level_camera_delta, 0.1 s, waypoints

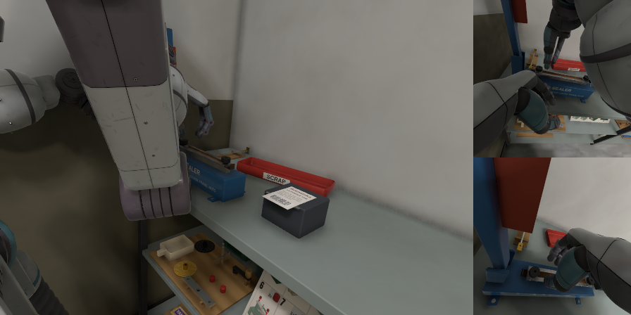R -133 186 865, 0 100 -1, 91 0 41, 34, tips 21 31 153, 33 85 155, 9 85 155. L -255 227 737, 53 70 -47, -58 -11 -81, 30, tips 21 -33 153, 30 -83 155, 6 -83 155. Base. Camera 334, 3 29 96, 99 -10 0

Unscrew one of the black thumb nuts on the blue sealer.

R468505519501501500499t500500500i500500500m500500500 L500500500501500500501t500500500i500500500m500500500 B500500500
